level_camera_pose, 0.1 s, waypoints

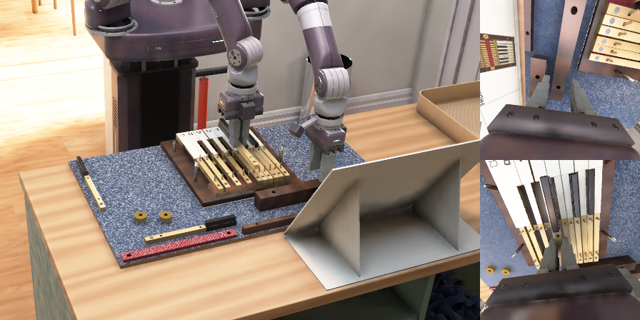R 56 954 1626, -1 100 0, 91 1 41, 11. L 247 978 1550, 0 100 1, -41 -1 91, 40. Base. Camera 1919, 3 53 85, 100 -6 0
R514739656499600500591501541011 L562744638500600501459499591040 B500500500

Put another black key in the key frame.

R514742657500600500591500541000
